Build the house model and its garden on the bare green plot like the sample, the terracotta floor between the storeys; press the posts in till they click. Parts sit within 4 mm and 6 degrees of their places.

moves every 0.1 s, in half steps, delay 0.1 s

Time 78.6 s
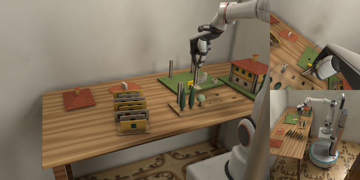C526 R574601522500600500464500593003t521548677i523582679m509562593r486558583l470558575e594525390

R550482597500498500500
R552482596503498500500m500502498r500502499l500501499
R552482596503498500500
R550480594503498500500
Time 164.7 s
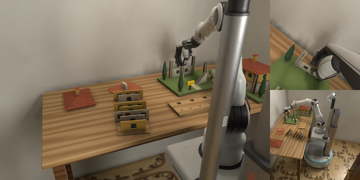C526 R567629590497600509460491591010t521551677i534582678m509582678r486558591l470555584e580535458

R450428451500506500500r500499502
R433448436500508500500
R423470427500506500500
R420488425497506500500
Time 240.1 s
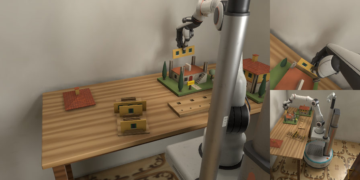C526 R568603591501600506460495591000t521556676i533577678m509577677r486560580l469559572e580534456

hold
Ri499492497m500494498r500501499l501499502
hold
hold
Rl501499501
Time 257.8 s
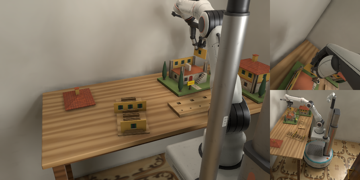C526 R592602592507600498591495540000t521555676i534576678m509577678r486561580l469558574e571544472

R500502494502502494500
R501506496
R500508497503500497500
R500508497501500498500
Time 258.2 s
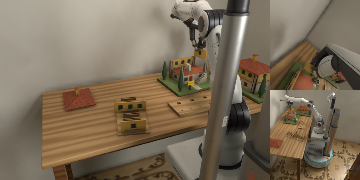C526 R592604592511599500591490539000t521555676i534576678m509577678r486561580l469558574e571543471

R500508497
R500506500
R500504500
R500504497
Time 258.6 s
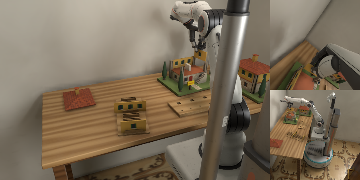C526 R592606592511599500591489539000t521555676i534576678m509577678r486561580l469558574e570543471

R501504496502500501500
R501502496
R501502496503500500500
hold
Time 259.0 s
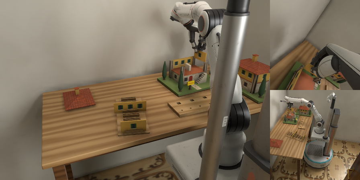C526 R592607592511599501591490539000t521555676i534576678m509577678r486561580l469558574e571542471

hold
R501498498
hold
R501500498
R501506496502500501500
R501516496503500503500
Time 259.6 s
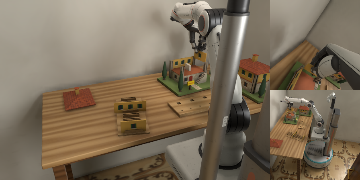C526 R592607592511599502591489539000t521555676i534576678m509577678r486561580l469558574e571542470

R501526496
R503532497
R501534498
R500532497
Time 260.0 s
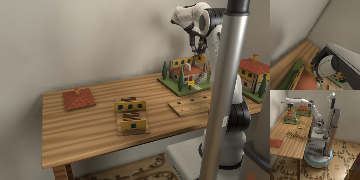C526 R592613591510599503591490539000t521555676i534576678m509577678r486561580l469558574e571542469

R500524497
R500516497
R501510498
R501504498
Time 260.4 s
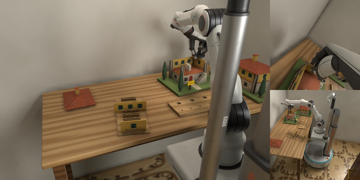C526 R592619591510599503591490539000t521555676i534576678m509577678r486561580l469558574e571542470

hold
R500500497
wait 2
Rt500507498i499497499m500497499l500499501
Rt500499500i500499500m500499500l500500501
Ri500501500m500501500l500501500
Rt500499500i500502500m500502500l501501500
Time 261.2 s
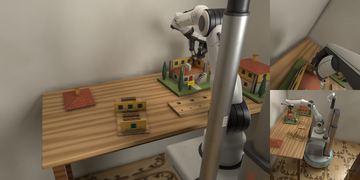C526 R592619591510599503591490539001t521554676i534577678m509577678r486561580l469557574e571542470

Rt500499500i500503500m500503500l501500500
Rt500498500i500503500m500503500
hold
Ri500502500r500500504l501498503
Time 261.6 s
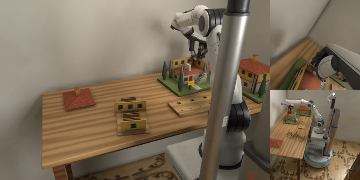C526 R592620591510599503591490539006t521552677i534580678m509580678r486562580l469558574e571542470

Rt501499500m500501500r500497508l501498505
Rr500498505l500499504
Rr500497507l500500502
Rr500497505l500500502
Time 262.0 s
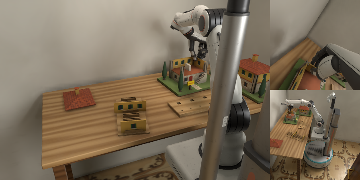C526 R592620591510599503591490539009t521551677i534582678m509582678r486559586l469556578e571542470

R501486498r500497505l501500502
R501468498r500500503l501500502
R493446496r500501502l501500502
R477430490502496501500r500501502l500500502
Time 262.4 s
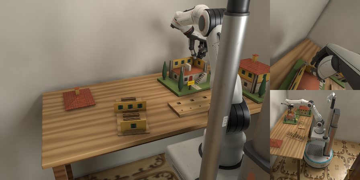C526 R592617591510599503591490539009t521551676i534582678m509582678r486556592l470556581e571542470

R452432482502492501500l500500503
R426448472500488500500
R407472466498486499500
R400490460500484500500l501499501
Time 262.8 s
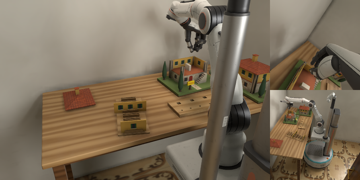C526 R582603588509599505589490544009t521551676i534582678m509582678r486557594l469556584e569538464

R401502456500482500500
R403506453499484502500
R404508448499484502500
R406508444499482502500
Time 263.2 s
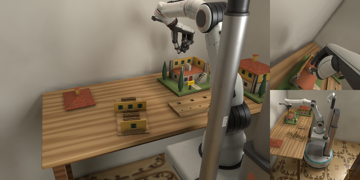C526 R560603579510599506583489555009t521551676i534582678m509582678r486557594l470555585e564534455

R411508441499482502500
R411508438499482502500
R416508435497482503500
R416508429497482503500
